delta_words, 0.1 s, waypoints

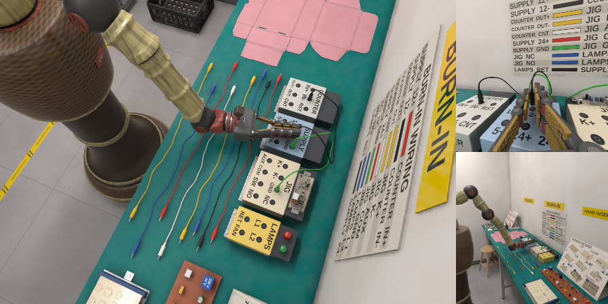R 161 804 407, 99 0 -15, -15 -2 -99, 10. Base. Camera 895, -4 92 39, 100 5 0

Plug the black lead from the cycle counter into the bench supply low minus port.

R left 3 down 8 away 1 tipaway 0 close 10 B500500500
